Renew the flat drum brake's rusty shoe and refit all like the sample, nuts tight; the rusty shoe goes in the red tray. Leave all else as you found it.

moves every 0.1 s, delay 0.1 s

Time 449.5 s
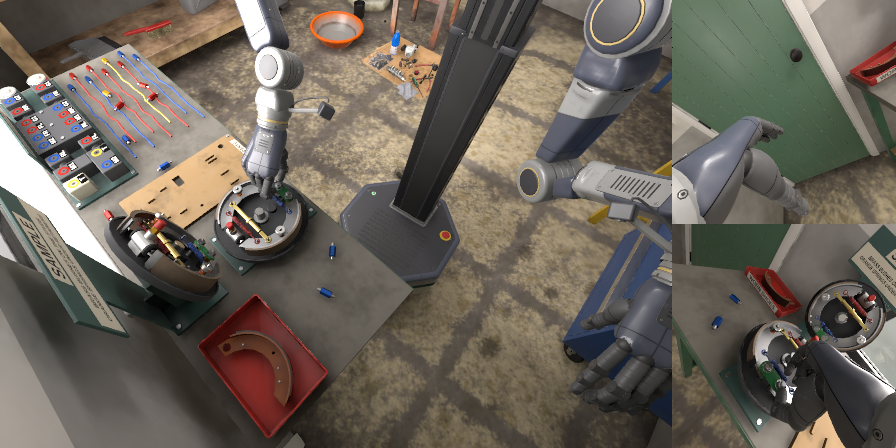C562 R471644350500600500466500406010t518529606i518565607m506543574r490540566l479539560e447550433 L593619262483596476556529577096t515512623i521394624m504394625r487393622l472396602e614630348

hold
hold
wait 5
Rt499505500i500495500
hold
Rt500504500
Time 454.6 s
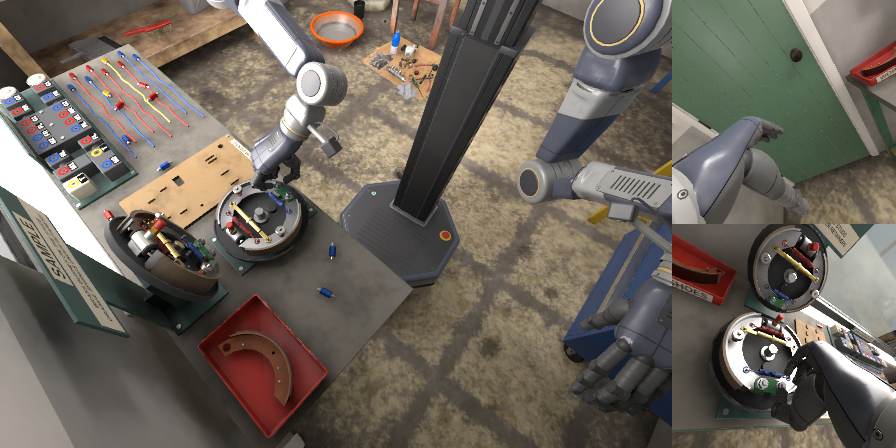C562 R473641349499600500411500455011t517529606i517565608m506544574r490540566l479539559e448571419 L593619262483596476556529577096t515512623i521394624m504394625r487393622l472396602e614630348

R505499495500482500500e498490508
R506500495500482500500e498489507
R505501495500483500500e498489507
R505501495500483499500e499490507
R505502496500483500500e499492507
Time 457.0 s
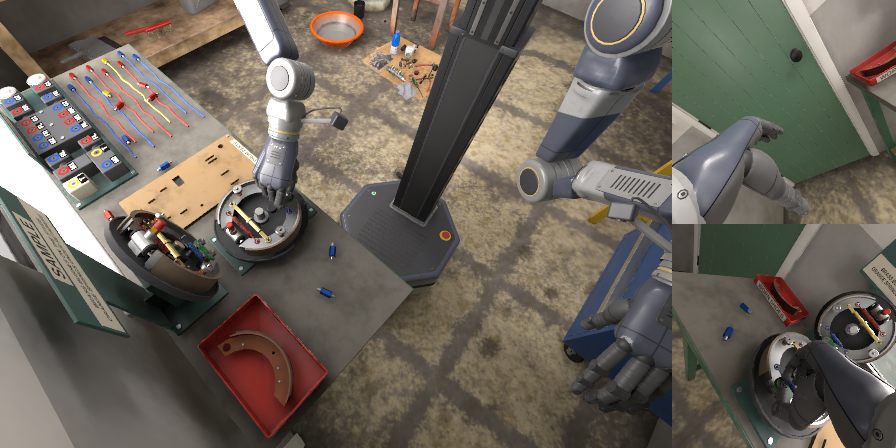C562 R477645344499600499468499405006t517530607i518557608m507544574r490540566l479539559e447558428 L593619262483596476556529577096t515512623i521394624m504394625r487393622l472396602e614630348

Rt501505498i501496498m500500499r500500499
Rt501510496i502493495m500500497r500500497l500500497
Rt501513494i502490492l501500497
R501500501500507500500i502489492m500500497r500500497
R501500501500519500500t502512493i502487492m500500497r500500497l501501498e501519492
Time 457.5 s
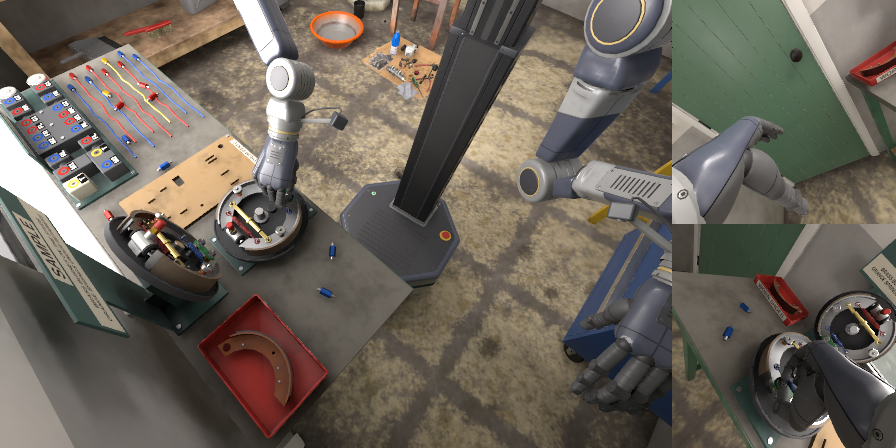C562 R477645344500600499467499406002t517533607i519556608m507544571r490540563l479539557e447558428 L593619262483596476556530577096t515512623i521394624m504394625r487393622l472396602e614630348

R501500501500528500500m500500497l500500498
R501500501500532500500m500500497r500500497l500500498
R501500501500532500500t502512493m500500497r500500497l500500498e505529476
R501500501500532500500
R501500501500532500500m500500497r500501497l500501498e508524472
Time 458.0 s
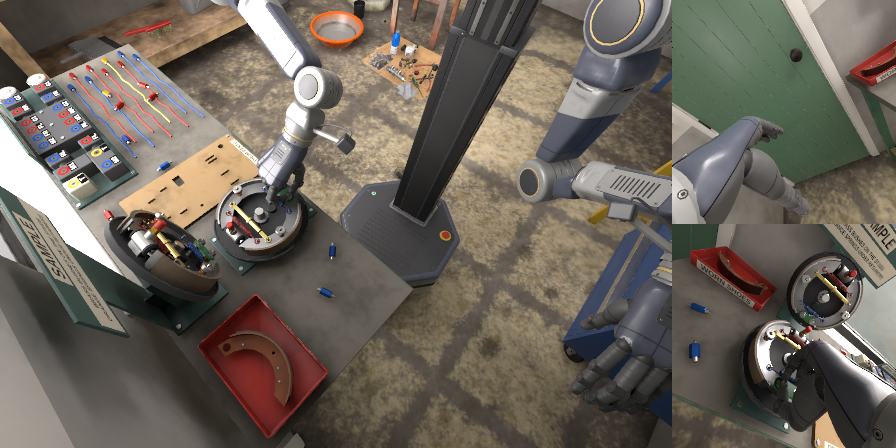C562 R477645344499600499424499435002t516533607i518556608m507544567r490540559l479540554e448571421 L593619262483596476556529577096t515512623i521394624m504394625r487393622l472396602e614630348

R501501501500532500500
R502501501501532500500
R502500501501532500500i503487492m500501498r499501499l500501499e513521474
R502501502500525500500
R502501502500512500500
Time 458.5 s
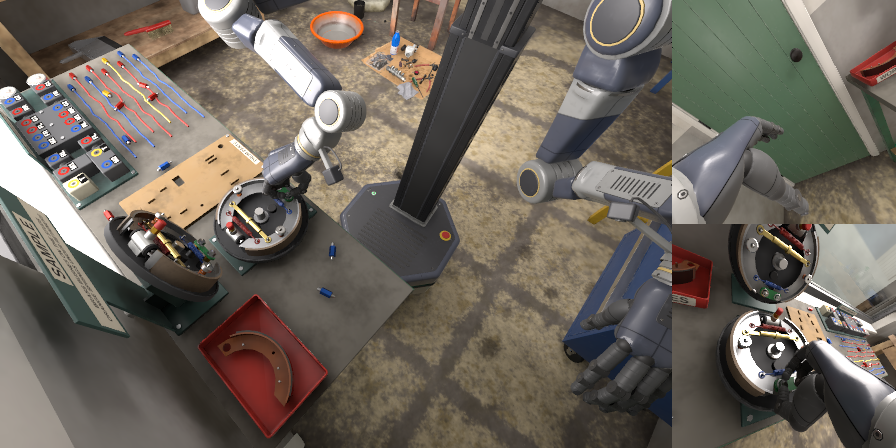C562 R477645344499600500401499488002t515533607i518557609m507545564r490541557l478541552e454584407 L593619261483596476556529577096t515512623i521394624m504394625r487393622l472396602e614630348

Rr500502499
hold
hold
R500499501500500500500
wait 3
R501500501t503507496i502491495
Rt500501499i500498499
R502501501t500499500i500501500
Rt500497500i500503500
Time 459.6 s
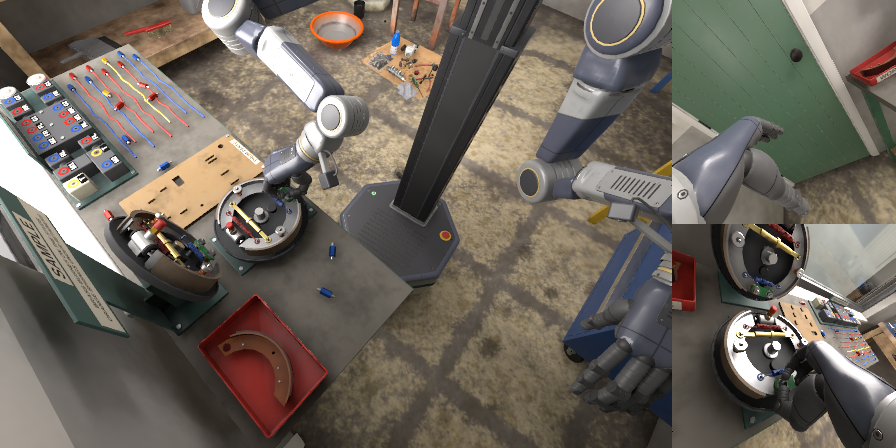C562 R477645344499600500400499495003t516533607i519557609m507545563r490543556l478542551e455586405 L593619262483596476556529577096t515512623i521394624m504394625r487393622l472396602e614630348

Rt500495502i500504500
Rt500493500i499508499m500499502r500499501l500499501
Rt501497500i499508499m500499505r500499502l500498504
R500499501i499505499m500498507r500498506l500499503
Rt502501500i500501500m500499507r500499504l501498503
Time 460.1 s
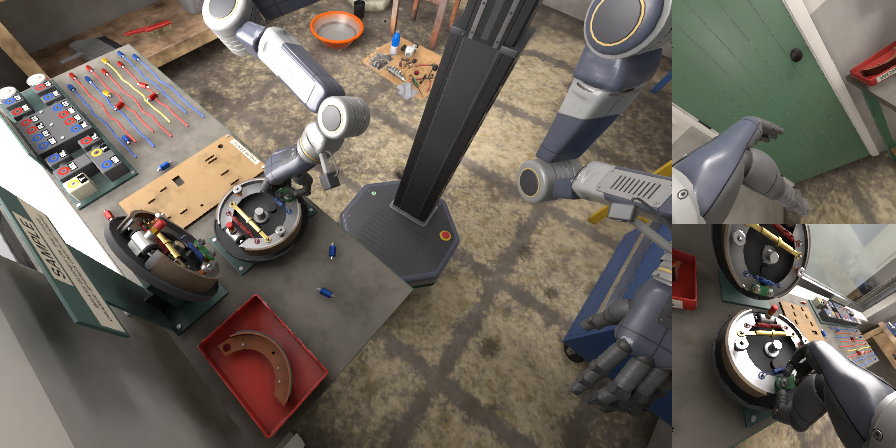C562 R478645344499600500400499495013t515527607i518565608m507544565r490542557l478540553e455586405 L593619261483596476556529577096t515512623i521394624m504394625r487393622l472396602e614630348

Ri500499500m500500506r500497504l501499504
Rr500498503l501499504
R500499501m500501503r500499503l500501503
R500496501500498499500l500500502
R500491501500492499500r500501502
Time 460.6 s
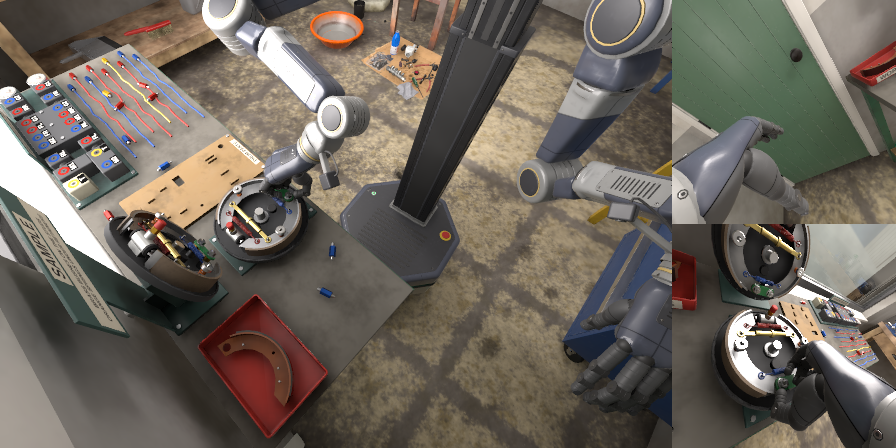C562 R478645344499600500400499494012t517528607i517566608m507544574r490539564l478539559e455586405 L593619261483596476556529577096t515512623i521394624m504394625r487393622l472396602e614630348

R500484501500488500500
R500477501500486501500
R501470501500486500500e490477509
R501463501500486500500r500500501e490475510
R500459501500486500500e491473511
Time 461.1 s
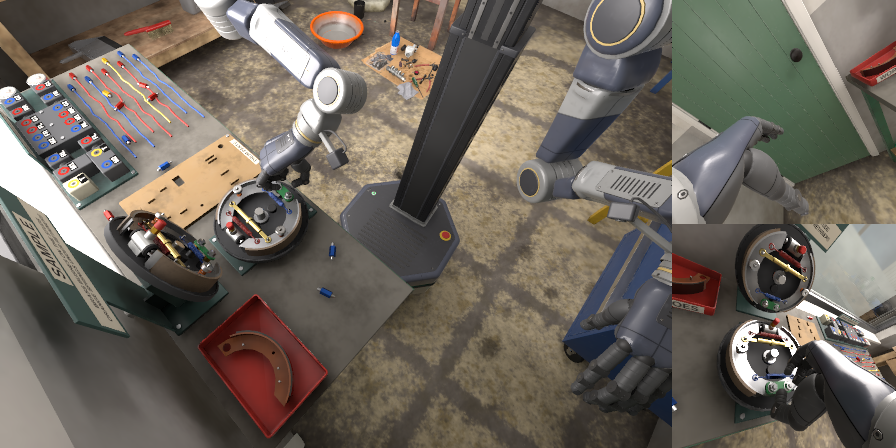C562 R478635344500600500403500474012t517528607i517566608m507544574r490540565l478539559e452578409 L593619262483596476556529577096t515512623i521394624m504394625r487393622l472396602e614630348

R500460502500485500500
R498465505500485500500
R494477511500486500500
R492489514500486500500
R493500511499486499500
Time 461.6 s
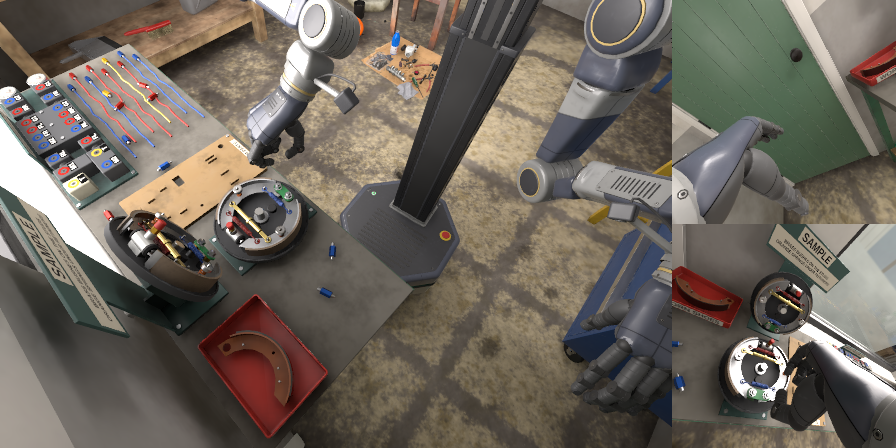C562 R476616346499600500414500449012t517528607i517566608m507544574r490540566l478539559e447567419 L593619261483596476556529577096t515512623i521394624m504394625r487393622l472396602e614630348

R497505507499488499500e501498527
R499504503500494500500
hold
hold
hold
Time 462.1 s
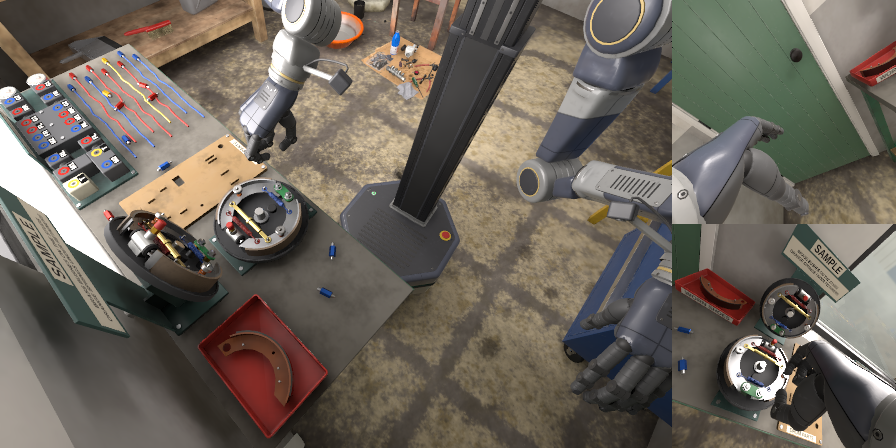C562 R474617350500600500424500435012t517528607i517566608m507544574r490540566l478539559e447565430 L593619262483596476556529577096t515512623i521394624m504394625r487393622l472396602e614630348

hold
hold
hold
hold
hold
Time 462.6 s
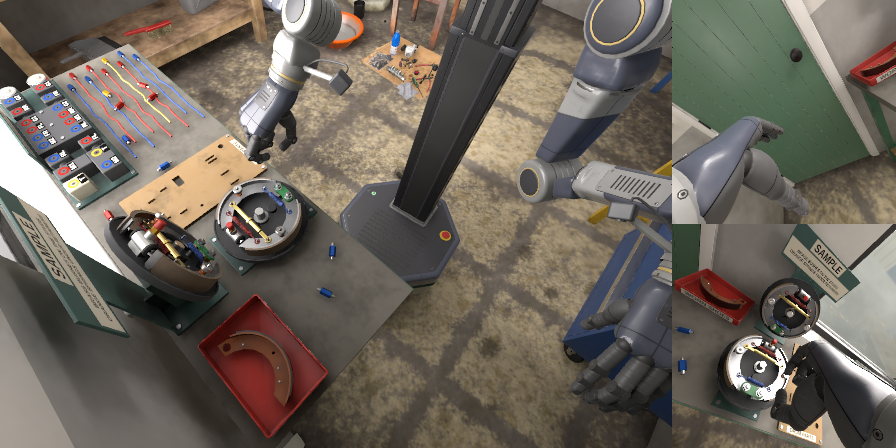C562 R474617350500600500424500436012t517528607i517566608m507544574r490540566l478539559e447565430 L593619262483596476556529577096t515512623i521394624m504394625r487393622l472396602e614630348

hold
hold
hold
hold
hold
